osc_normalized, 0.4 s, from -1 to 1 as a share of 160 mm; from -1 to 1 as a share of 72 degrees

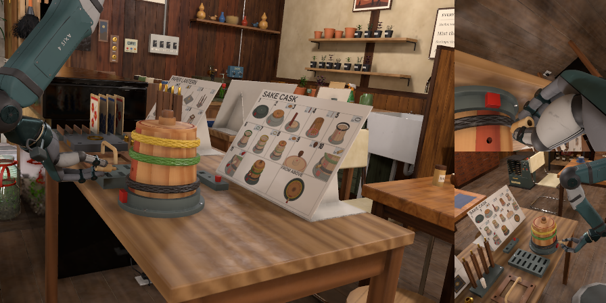R 326 206 84, 94 30 -13, -28 53 -80, 9, tips 15 32 124, 22 56 125, 4 54 125. Base. Camera 360 -691 323, 26 94 -20, 96 -25 9

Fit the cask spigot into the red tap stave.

[0.066, -0.104, -0.008, -0.066, -0.077, 0.020, 1.00, 0.000, -0.012, 0.004, -0.002, 0.013, 0.003, 0.000, 0.000, 0.000, 0.000, 0.000, 0.000]
